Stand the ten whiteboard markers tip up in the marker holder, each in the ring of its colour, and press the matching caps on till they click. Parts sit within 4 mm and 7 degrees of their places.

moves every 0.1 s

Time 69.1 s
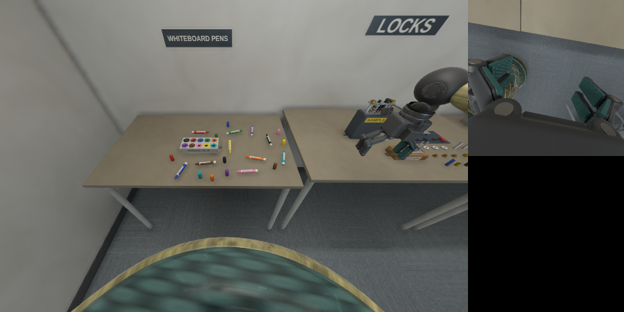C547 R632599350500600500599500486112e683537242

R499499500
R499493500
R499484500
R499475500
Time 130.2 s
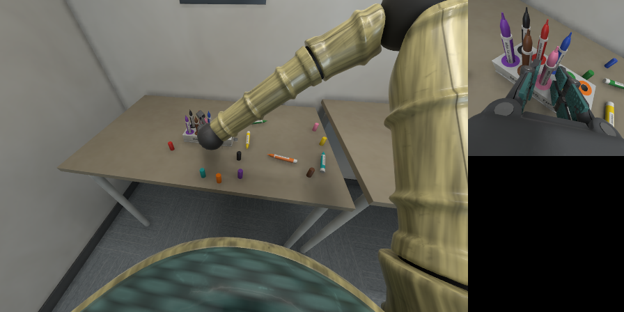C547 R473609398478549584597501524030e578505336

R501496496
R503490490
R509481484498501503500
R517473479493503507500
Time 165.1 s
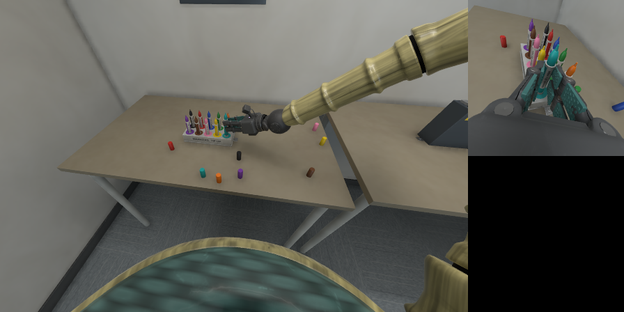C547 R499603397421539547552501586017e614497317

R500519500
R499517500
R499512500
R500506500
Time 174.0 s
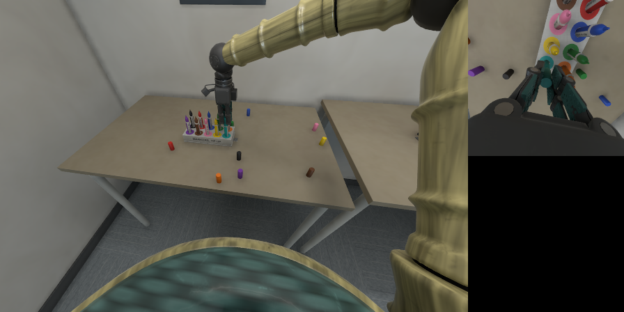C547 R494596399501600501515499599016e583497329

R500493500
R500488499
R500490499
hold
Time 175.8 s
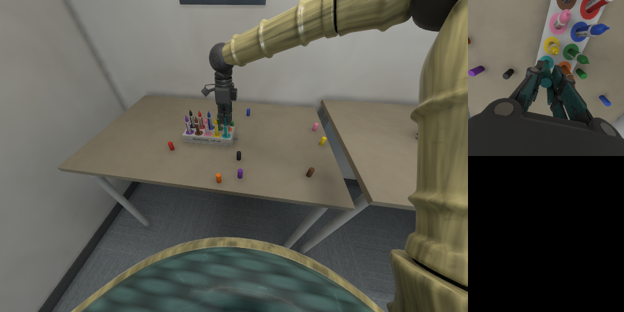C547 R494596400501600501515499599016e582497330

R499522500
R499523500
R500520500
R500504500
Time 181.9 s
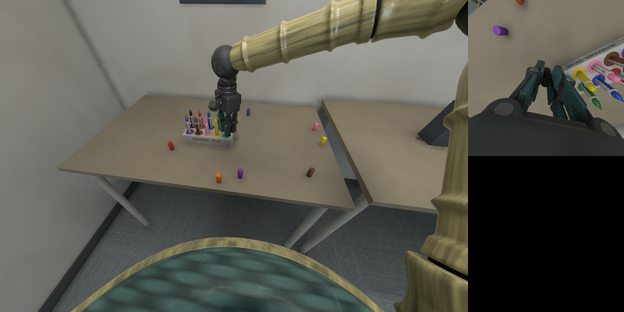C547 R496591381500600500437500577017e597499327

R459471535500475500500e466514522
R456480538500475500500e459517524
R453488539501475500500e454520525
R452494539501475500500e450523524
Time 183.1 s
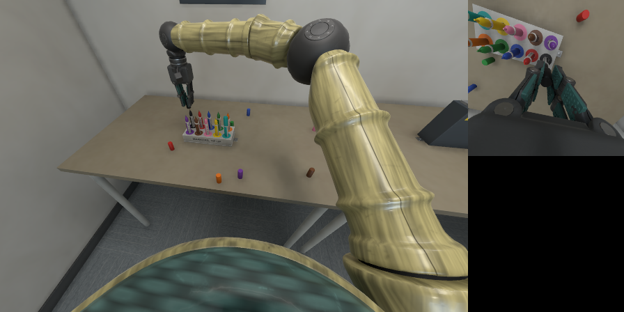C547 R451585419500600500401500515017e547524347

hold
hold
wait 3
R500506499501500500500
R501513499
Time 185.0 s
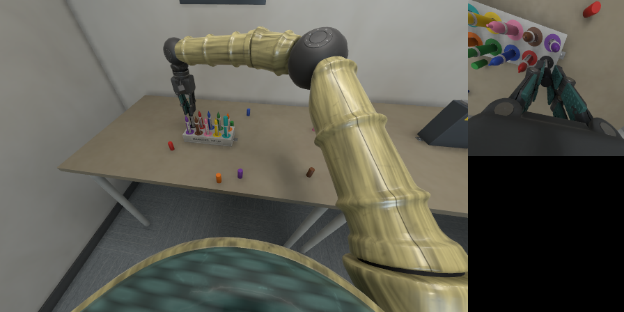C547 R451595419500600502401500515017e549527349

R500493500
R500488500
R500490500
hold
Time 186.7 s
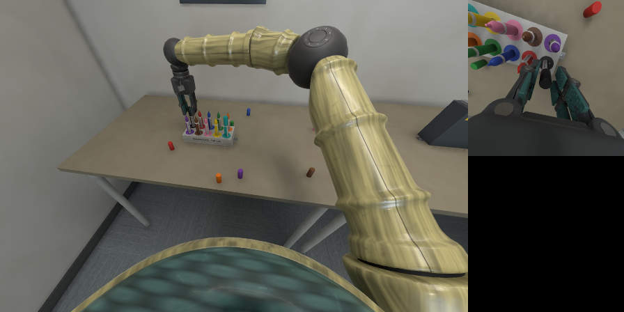C547 R451596419500600501401500515030e548527348

R500490500e501499500
R501481498e501494498
R503468493500502500500e504484493
R506459486500503500511e510477490
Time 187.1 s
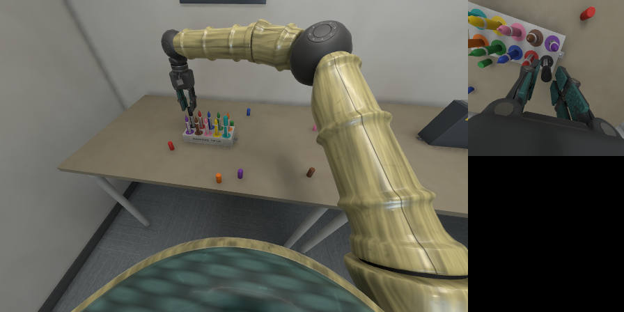C547 R452588417500600501401500516030e549523347

R513464473500505500500
R519479461500508500500
R524497451500510500500e542474486
R525510447499511500500e543480487
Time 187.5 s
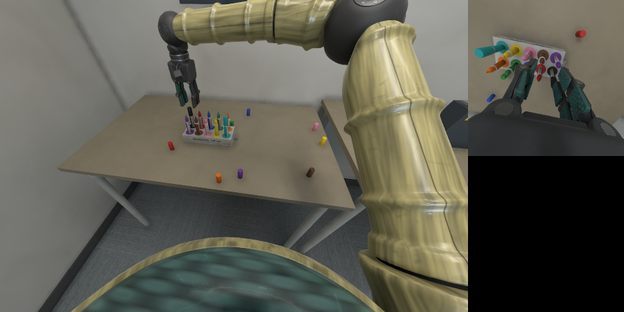C547 R458578405500600502403500524041e563511341

R525520447498511500500e540484487
R525524447498511500500e536486487
R525526447499512500500e532487486
R525526448499512500500e529487486
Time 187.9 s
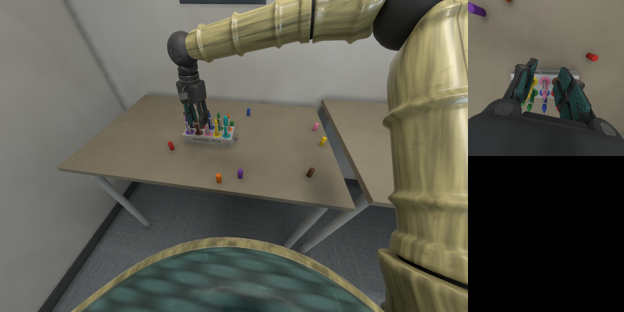C547 R470588379500600502409499542041e579504335

R525527448498511500500e526488486
R525527448498511500500e523489486
R524528449499511500500e520490487
R523528450499510500500e517491488
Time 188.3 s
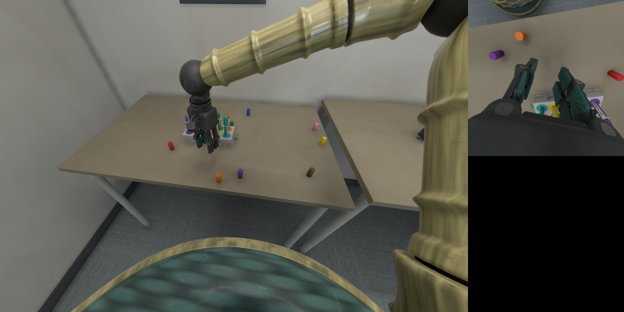C547 R480599358500600502417499556041e589498329

R521528455499507500500e514494491
R518525464499504500500
R512520476
R507515486
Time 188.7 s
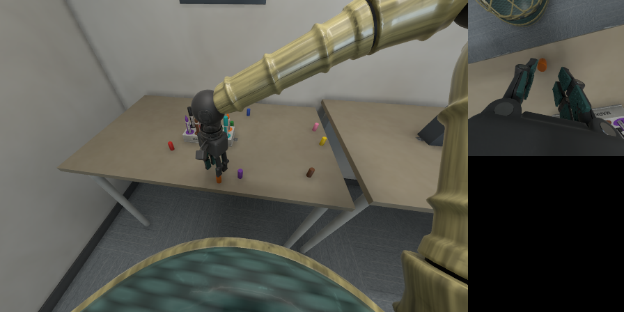C547 R488610342500600501422499562041e593496326

R502508494
hold
hold
hold
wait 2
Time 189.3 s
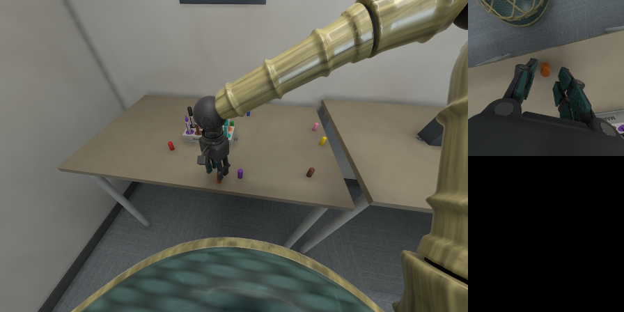C547 R489612341500600501422500562041e593496326

hold
R500508499
R500516498
R500519499
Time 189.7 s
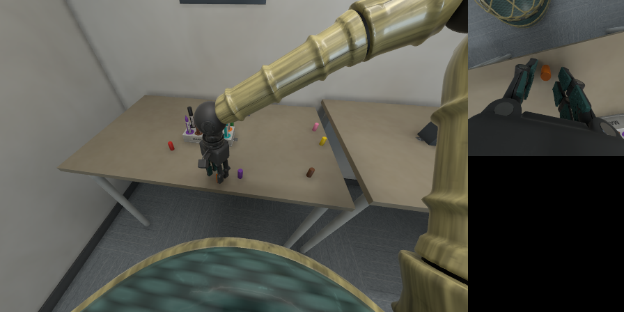C547 R489616340500600501422500562041e592497327

R500517500e496509508
R500513499
R500509500500500500460
hold
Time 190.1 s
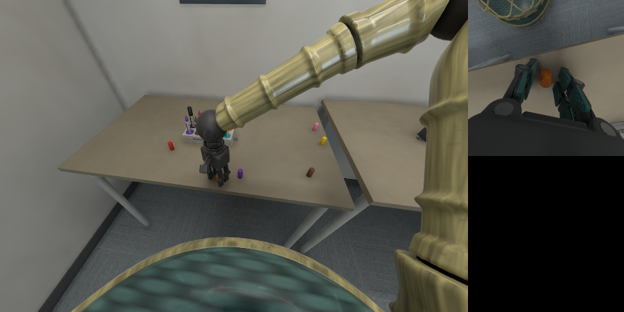C547 R489621340500600500422500562035e590500330

hold
hold
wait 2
R500499500
R500491504
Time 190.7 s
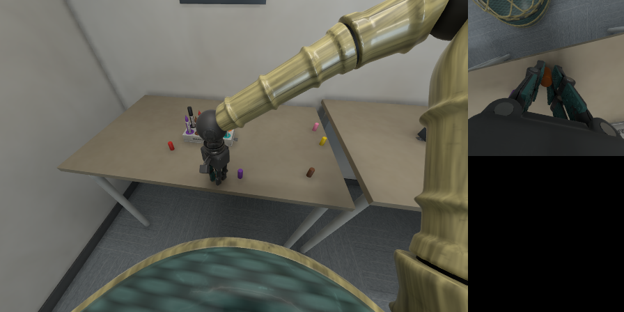C547 R489621340500600501422500562017e590500330

R501480510500501500500
R503468523500507500500
R504461537500513500500e512492490
R504459546500520500500e508493491
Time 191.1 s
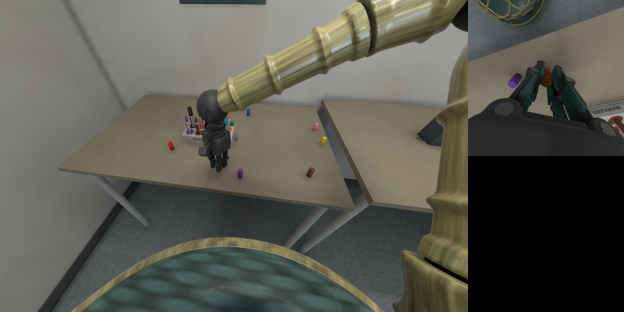C547 R490609350500600500428500570017e594497326

R505461550500525499500e500490492
R505461553500528499500e495489492
R504462553501528500500e491489494
R505465554501528500500e488491496
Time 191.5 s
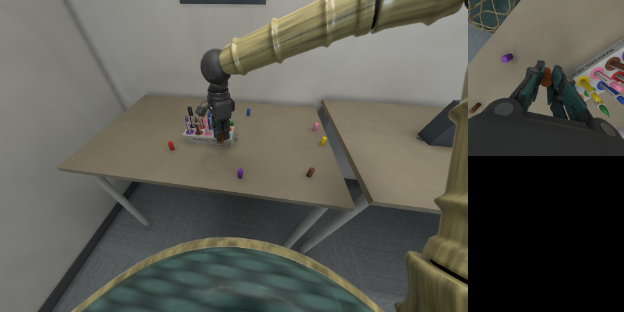C547 R492592372500600500461500592017e593493323

R506467555501528500500e484493499
R506472557501528499500e480497504
R506480558501527499500e477502509
R505496555501521500500e478510514
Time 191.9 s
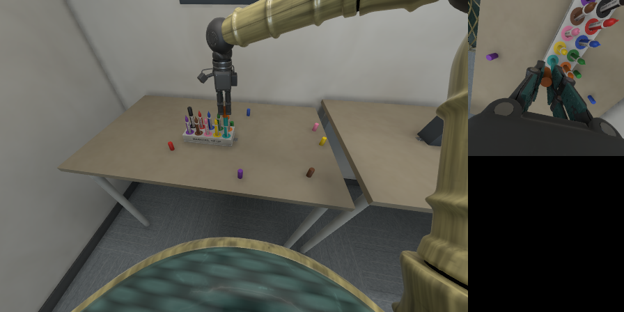C547 R495580396500600500502500600017e586492325

R505510548501514500500e482516517
R504517533501507500500e488515515
R501516518e494511511
R500510506
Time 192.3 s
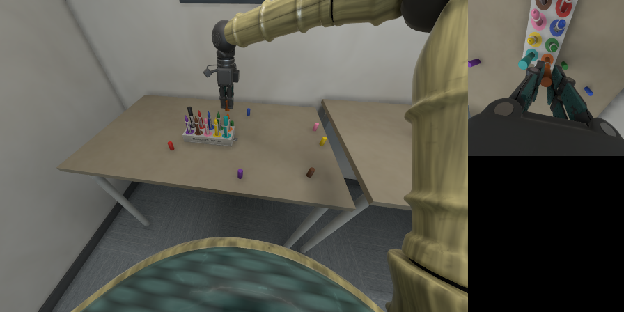C547 R496584411500600500515500599017e580498330

hold
hold
hold
hold
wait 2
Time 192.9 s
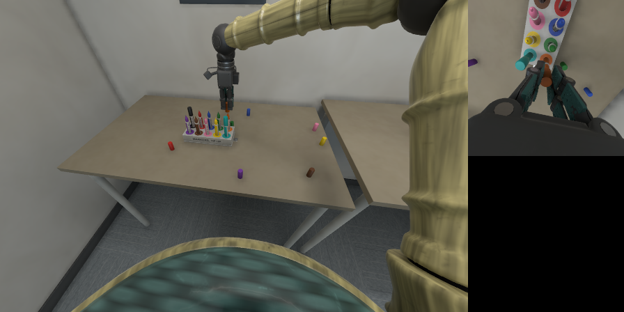C547 R496586412500600500515500599017e580499331

R500505500500501499500
R500511501
R500516501
R500516500
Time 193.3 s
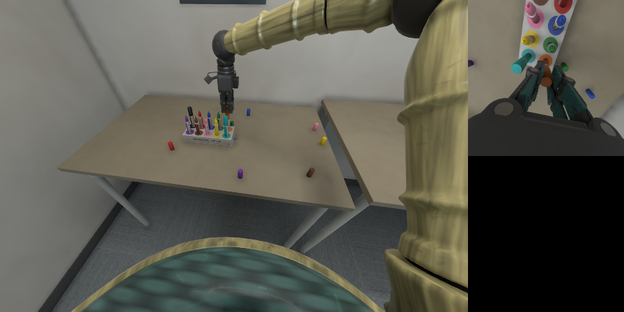C547 R496591412501600500515500599017e579500332

R500515499
R500513499
R500511500
R500509500
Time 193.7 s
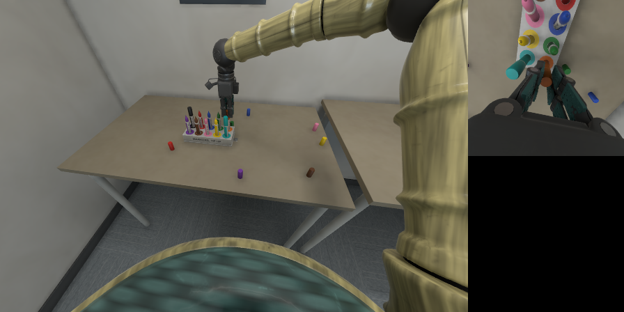C547 R496595412501600500515499599017e579501333

R500509500
R500511500
R500512500
R501511500
R501505501e502505503
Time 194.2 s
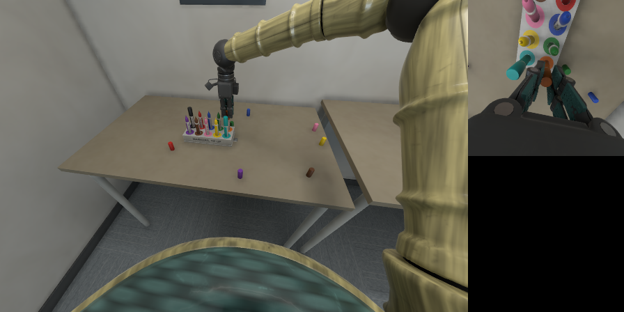C547 R496595412501600501515499599016e579501334

R500498501
R500492500
R500488499
R499490499
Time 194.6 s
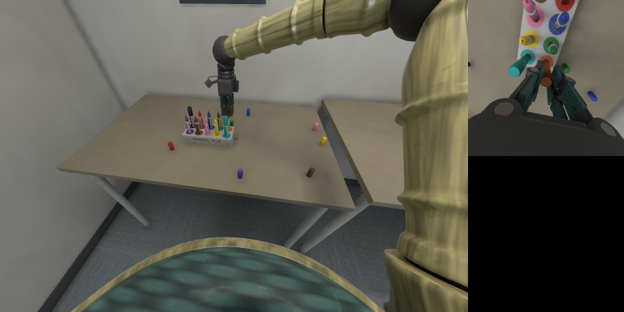C547 R496593412501600500515499599016e579501333

hold
R500500501
hold
hold
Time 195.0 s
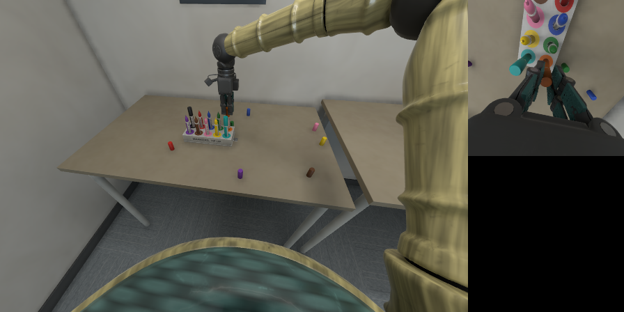C547 R496592412501600500515499599016e579500333

hold
hold
R500505500
R500510500
R500510500
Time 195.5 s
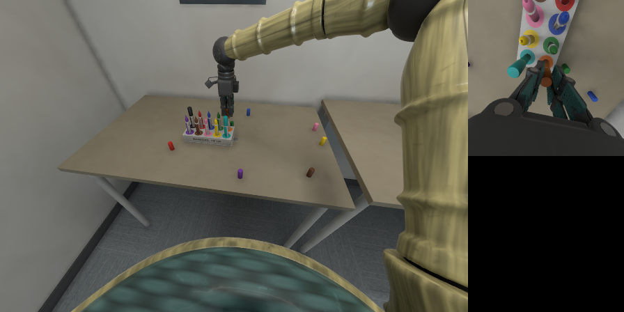C547 R496595412501600500515499599016e579501333

R500506500500500500513
R500502499
hold
hold
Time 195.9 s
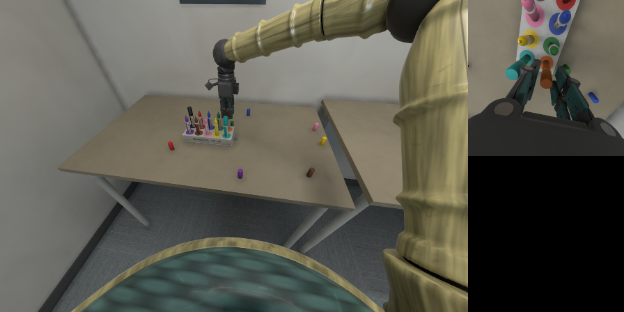C547 R496596412501600500515499599030e579501333

R500498500
R500490500
R500480501
R501470506e500495496
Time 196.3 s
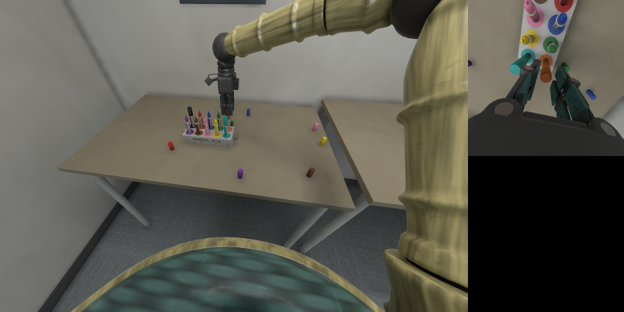C547 R497590413501600500515499599030e579500332

R502468512e499498499
R505483523500499500500
R507504530500499500503
R507532530
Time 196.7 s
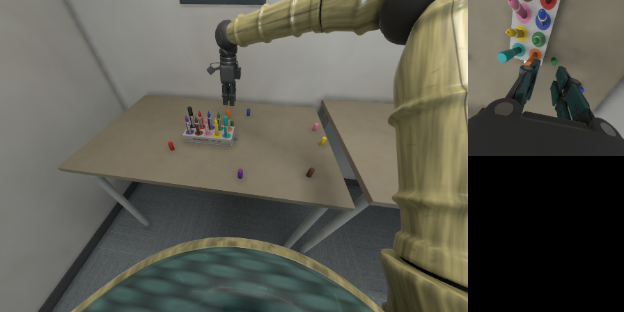C547 R499586423501600500514500599033e577502334

R506551525e496531521
R503555515e499531519
R501550507e500524514
R501536501e500515508
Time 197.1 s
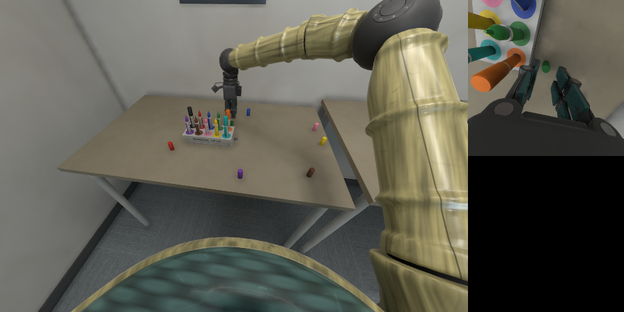C547 R500606428501600500514500599033e576515342

R500522500e500508504
R500511500500500501500e500504502
Re501501500
hold
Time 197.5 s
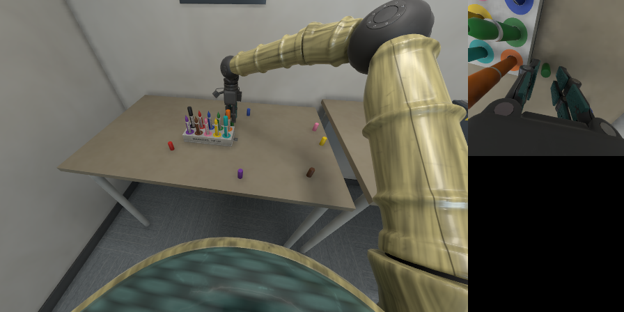C547 R500612429500600500514500599033e576517343

hold
hold
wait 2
R499508499501500500500
R499516499
